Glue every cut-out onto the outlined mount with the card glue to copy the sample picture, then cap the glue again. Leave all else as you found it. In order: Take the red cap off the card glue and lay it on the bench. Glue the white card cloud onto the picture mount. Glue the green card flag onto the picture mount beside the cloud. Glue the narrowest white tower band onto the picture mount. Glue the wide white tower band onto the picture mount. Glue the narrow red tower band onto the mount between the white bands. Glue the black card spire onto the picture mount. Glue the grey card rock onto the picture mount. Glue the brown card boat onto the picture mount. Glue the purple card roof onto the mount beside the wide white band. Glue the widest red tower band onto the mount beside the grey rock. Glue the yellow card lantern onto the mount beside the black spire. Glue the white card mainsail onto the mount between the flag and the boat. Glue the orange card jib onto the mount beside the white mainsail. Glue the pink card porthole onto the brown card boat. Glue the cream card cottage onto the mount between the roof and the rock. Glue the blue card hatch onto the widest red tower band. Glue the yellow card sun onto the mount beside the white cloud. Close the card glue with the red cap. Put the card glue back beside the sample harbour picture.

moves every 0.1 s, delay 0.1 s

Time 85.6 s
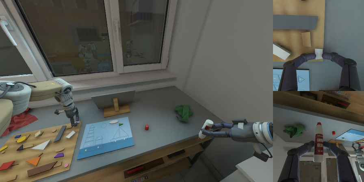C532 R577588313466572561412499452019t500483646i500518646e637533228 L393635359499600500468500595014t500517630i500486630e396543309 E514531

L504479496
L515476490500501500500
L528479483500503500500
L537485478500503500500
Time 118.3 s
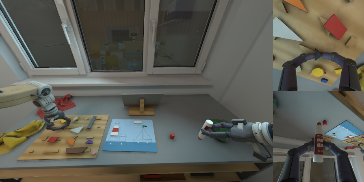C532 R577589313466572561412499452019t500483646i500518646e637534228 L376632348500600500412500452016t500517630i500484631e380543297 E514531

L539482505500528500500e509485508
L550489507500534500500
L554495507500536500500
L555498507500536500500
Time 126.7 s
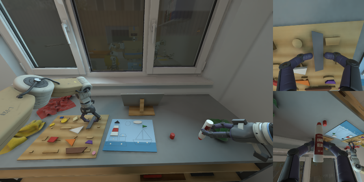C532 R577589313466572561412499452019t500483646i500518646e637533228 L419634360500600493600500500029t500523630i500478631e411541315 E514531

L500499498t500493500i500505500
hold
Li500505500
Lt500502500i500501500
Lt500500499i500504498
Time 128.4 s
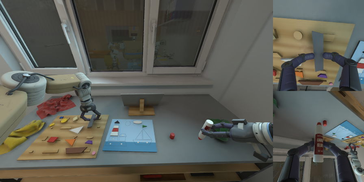C532 R577589313466572561412499452019t500483646i500518646e637533228 L424627357499600494598502519020t500519630i500482630e408537314 E514531

L540494469501465501500e496494498
L543498467501464501500e504495501
L542500467501465501500e509495503
L543498468501465500500e515495505
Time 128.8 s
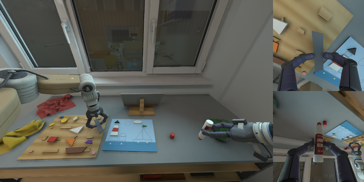C532 R577589313466572561412499452019t500483646i500518646e637533228 L443625343499600498573502569020t500519630i500482630e406533312 E514531

L542500467501464500500e519500506
L543501466501463500500e525498507
L541502467501464500500e528501508
L536503472501468500500e529503507
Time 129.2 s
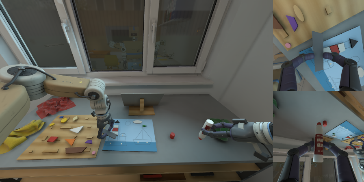C532 R577589313466572561412499452019t500483646i500518646e636534228 L461626329499600500529500596020t500519630i500482630e415533315 E514531

L529507476501474500500e526508506
L517510485500484499500
L507511493500493499500
L501509498
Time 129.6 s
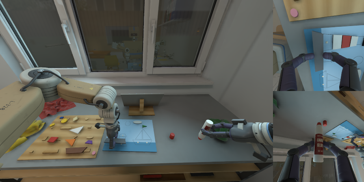C532 R577589313466572561412499452019t500483646i500518646e636534229 L469629323499600500504500600020t500519630i500482630e422535317 E514531

L499504500
hold
L499499499
hold
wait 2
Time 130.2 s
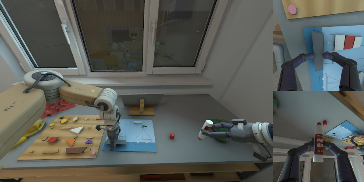C532 R577589313466572561412499452019t500483646i500518646e636534228 L470631322499600501504500600020t500519630i500482630e423537317 E514531

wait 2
L498499500
hold
L499499500500499500500
L499499499
Lt500496497i500505499
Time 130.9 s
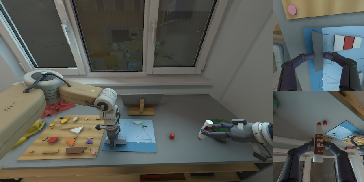C532 R577589313466572561412499452019t500483646i500518646e636534228 L469631323499600500503500600020t500519630i500482630e422537317 E514531

hold
L499502499
L499505499500499500500
L499507499
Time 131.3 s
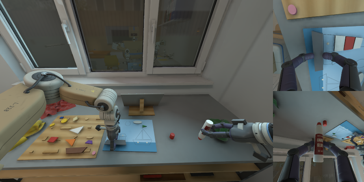C532 R577589313466572561412499452019t500483646i500518646e636534228 L469632323499600500503500600020t500518629i500482632e422538317 E514531

L499506500
L499504500
L499502499t500498499i500505498
Lt500499500i500502500
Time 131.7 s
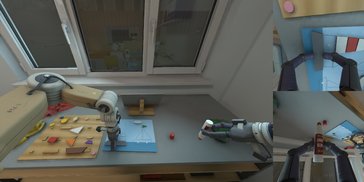C532 R577589313466572561412499452019t500483646i500518646e636534228 L469635323499600500502500600020t500518629i500482631e423540317 E514531

Lt500501500i500499500
L499500499t500503500i500496500
Lt500503500
Li500496500
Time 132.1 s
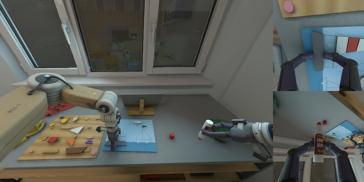C532 R577589313466572561412499452019t500483646i500518646e636534229 L469635323499600500502500600023t500520629i500480631e423540317 E514531

Li500499500
hold
Lt500501501
hold
L499499499i500500499
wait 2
L498488499
L495478498t500502500i500498500
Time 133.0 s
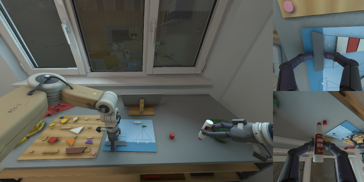C532 R577589313466572561412499452019t500483646i500518646e636534228 L469635323499600500502500600028t500522630i500478630e423540317 E514531

L482475496500499500500
L468478493e467481492
L456485491500498499500e460480486
L451492490
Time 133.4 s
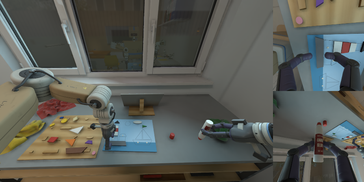C532 R577589313466572561412499452019t500483646i500518646e636534228 L462626321499600501501499600031t500524630i500476631e415534315 E514531

L448497489499498500500
L448498489499498500500
L449500489499498500500
L450501489500498501500
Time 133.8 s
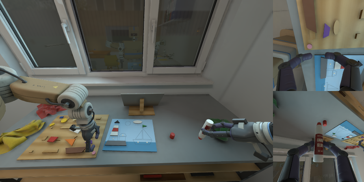C532 R577588313466572561412499452019t500483646i500518646e637533228 L441624317501600500498500600031t500524630i500476631e394531306 E514531

L455501491500498501500
L462501492
L473501494500499500500
L482501495
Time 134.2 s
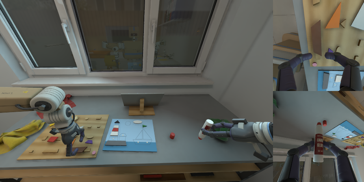C532 R577588313466572561412499452019t500483646i500518646e637533229 L423625314501600500496500600031t500524630i500476631e377535293 E514531

L490500497e497499495
L495499498
hold
hold
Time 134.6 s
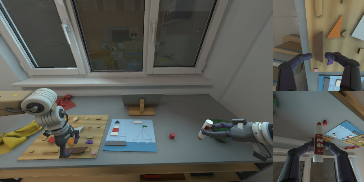C532 R577589313466572561412499452019t500483646i500518646e637534229 L417626313501600500496500600031t500524630i500476631e373537289 E514531

hold
L500499500
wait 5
L501498498
hold
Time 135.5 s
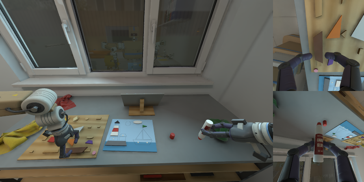C532 R577589313466572561412499452019t500483646i500518646e637534229 L417626313501600500495500600031t500524630i500476631e374537289 E514531

hold
hold
L500506499500499501500
L500513499
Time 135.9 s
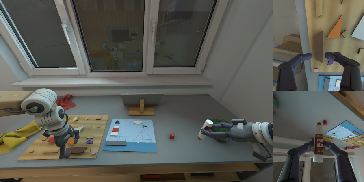C532 R577589313466572561412499452019t500483646i500518646e637534229 L417626313501600500495500600031t500524630i500476631e374537289 E514531

L500515498
L500512498
L499508499
L500505499
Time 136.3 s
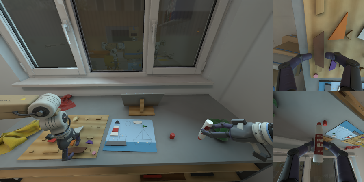C532 R577589313466572561412499452019t500483646i500518646e637534229 L417633312500600500495500600031t500524630i500476631e375539291 E514531

L500502499
hold
hold
Lt500494500i500505500
hold
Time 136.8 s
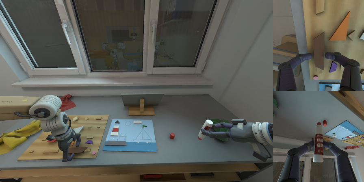C532 R577589313466572561412499452019t500483646i500518646e637534229 L417634312500600500495500600031t500524630i500476631e375539291 E514531

Li500505500
Lt500497500i500505500
Lt500501499i500503499
Lt500499498i500505497
hold
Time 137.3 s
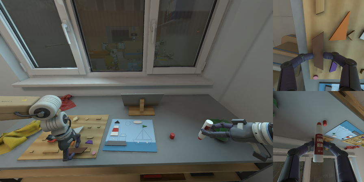C532 R577589313466572561412499452019t500483646i500518646e637534229 L417633312500600500495500600023t500520631i500480631e375539291 E514531

Lt500497498i500505498
Lt500496499
hold
hold
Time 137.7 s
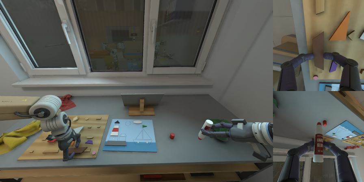C532 R577589313466572561412499452019t500483646i500518646e637534229 L417634312500600500495500600022t500520630i500481630e375539291 E514531

L501488499
L505478500
L522477502
L539483505499501500500
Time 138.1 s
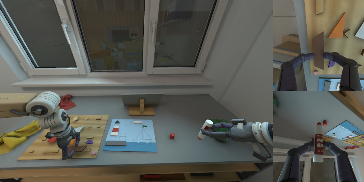C532 R577589313466572561412499452019t500483646i500518646e637534229 L419628313500600500494500600022t500520630i500481630e375538291 E514531

L551491507e544484538
L556496507500502500500
L555498506
L556498506
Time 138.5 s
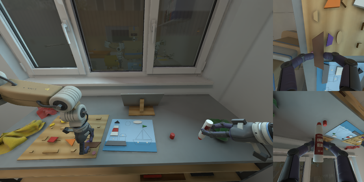C532 R577589313466572561412499452019t500483646i500518646e637533229 L440625316499600500497500600022t500520630i500481630e391532305 E514531

L556498507500501499500
L556499507500502499500
L556499507e554500513
L555499506500501499500e554499508
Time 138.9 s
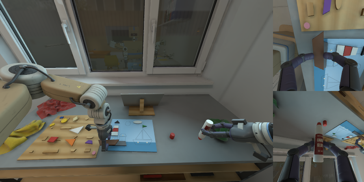C532 R577589313466572561412499452019t500483646i500518646e636533229 L467625319499600499499501600022t500520630i500481630e420531316 E514531

L554498506500502499500
L555499507
L554500507501501500500
L552501507501502500500
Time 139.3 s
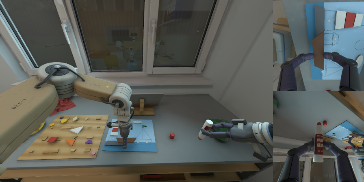C532 R577589313466572561412499452019t500483646i500518646e636533228 L491625322499600499501501600022t500520630i500481630e443532316 E514531

L546504506
L537506505501501499500
L522509503
L508512501
